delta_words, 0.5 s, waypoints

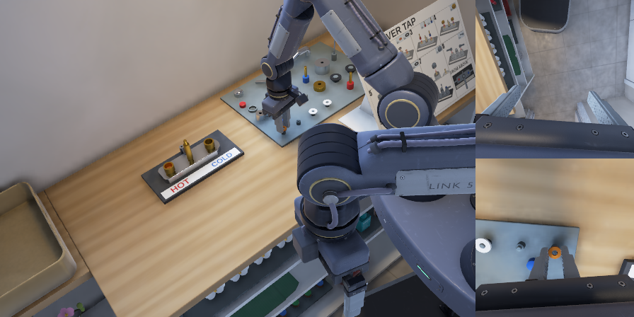R 4 936 1038, 0 100 0, -70 0 -72, 20. L 47 592 340, 0 100 0, 35 0 -94, 110. Base. Camera 974, -10 71 70, 99 14 0

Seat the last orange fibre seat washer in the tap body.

R left 57 up 49 near 13 cw 3 close 4 L right 0 tipaway 0 B500500500
